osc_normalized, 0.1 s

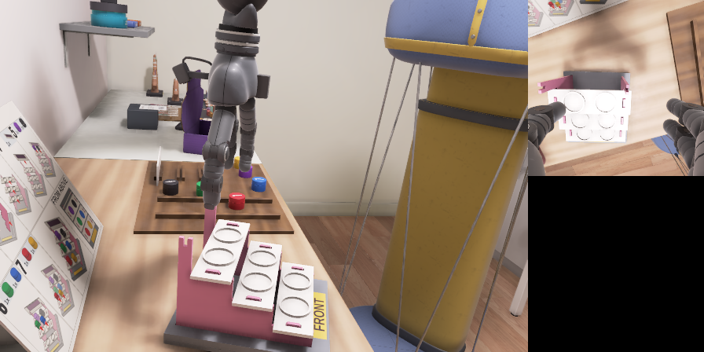R 818 -24 982, 0 -2 -100, -80 -59 1, 132, tips 0 -78 177, 15 77 179, -15 77 178. Base. Camera 1211 424 1198, -69 -64 -34, -71 70 10

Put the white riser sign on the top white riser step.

[-0.036, -0.102, -0.007, 0.000, -0.003, -0.064, -0.54, 0.000, 0.007, -0.001, 0.000, -0.019, -0.001, 0.000, -0.015, -0.001, 0.000, 0.000, 0.000]
